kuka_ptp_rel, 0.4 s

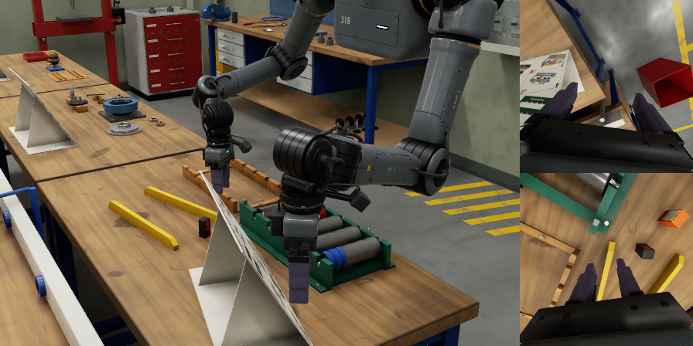R joints -13 42 -5 102 -80 -50 141, 287 -375 118, 0 0 -100, 74 68 0, 36. L joints 15 4 19 98 -2 -114 -52, 481 392 278, 0 0 -100, 57 82 0, 94. Torso joints 725. Base. Camera 924 1123 789, -42 -83 -36, -89 46 -1

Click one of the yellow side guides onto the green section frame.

R: PTP_REL {A1 4.38, A2 1.66, A3 -1.84, A4 -11.20, A5 7.09, A6 3.95, A7 8.26}
L: PTP_REL {A1 -0.06, A2 -0.03, A3 -0.01, A4 -0.11, A5 0.01, A6 0.18, A7 0.02}
SET_torso({t1 1.1})
